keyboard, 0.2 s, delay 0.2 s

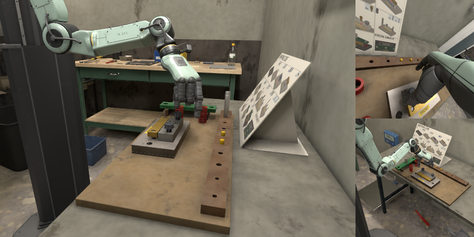R 30 209 708, 0 100 -1, 52 -1 -86, 64, tips 20 0 149, 20 115 150, 8 53 90, -13 49 80. Base. Camera 321, 0 33 94, 100 -2 0

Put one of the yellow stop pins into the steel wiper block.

> d21 f6 s9 q5 x25 thumb 0 7 0 index 0 -7 0
